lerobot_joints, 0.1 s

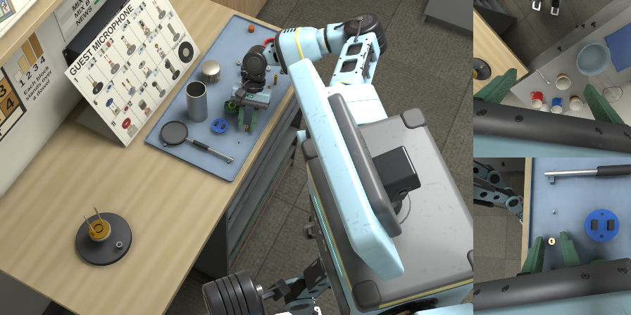R joints 109 130 -127 109 106 -62 88, 127 -529 33, 24 44 -87, 88 -48 0, 26. L joints 120 33 -68 107 -61 115 -96, 336 144 454, 0 0 -100, 0 100 0, 110. Torso joints 511. Base. Camera 388 359 1464, -12 -48 -87, -97 24 1
{"right_j1.pos": 109.4, "right_j2.pos": 130.3, "right_j3.pos": -126.9, "right_j4.pos": 109.3, "right_j5.pos": 106.3, "right_j6.pos": -62.3, "right_j7.pos": 88.3, "right_grip.pos": 24, "left_j1.pos": 120.2, "left_j2.pos": 33.3, "left_j3.pos": -67.8, "left_j4.pos": 106.8, "left_j5.pos": -60.8, "left_j6.pos": 115.1, "left_j7.pos": -96.3, "left_grip.pos": 100, "t1.pos": 510.5, "forward.pos": 0.0, "left.pos": 0.0, "turn_left.pos": 0.0}

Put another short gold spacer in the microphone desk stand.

{"right_j1.pos": 110.9, "right_j2.pos": 130.5, "right_j3.pos": -128.5, "right_j4.pos": 108.6, "right_j5.pos": 105.4, "right_j6.pos": -62.2, "right_j7.pos": 88.0, "right_grip.pos": 24, "left_j1.pos": 120.2, "left_j2.pos": 33.3, "left_j3.pos": -67.8, "left_j4.pos": 106.9, "left_j5.pos": -60.8, "left_j6.pos": 115.1, "left_j7.pos": -96.2, "left_grip.pos": 100, "t1.pos": 510.6, "forward.pos": 0.1, "left.pos": 0.0, "turn_left.pos": 0.0}
